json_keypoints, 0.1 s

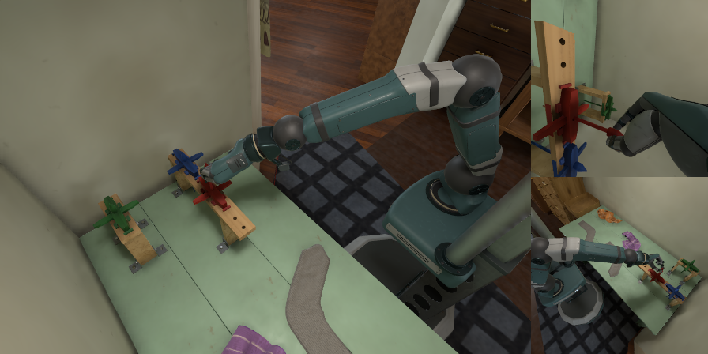R 442 589 282, 79 24 -57, -28 96 1, 4, tips 16 32 124, 16 58 125, 7 45 62. Base. Camera -32 755 854, 50 -37 -78, -59 -81 0
{"arm": {"points": [347.1, 560.1, 350.5, 444.9, 577.0, 282.0, 438.2, 600.1, 282.2], "thumb": [15.7, 32.5, 124.2], "index": [15.8, 58.2, 125.3], "middle": [6.8, 44.9, 62.5]}, "base": [0.0, 0.0, 0.000]}

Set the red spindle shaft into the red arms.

{"arm": {"points": [346.1, 560.7, 311.4, 443.3, 579.4, 243.0, 437.7, 598.6, 243.2], "thumb": [17.4, 43.4, 121.2], "index": [17.0, 49.1, 122.3], "middle": [6.8, 44.9, 62.4]}}
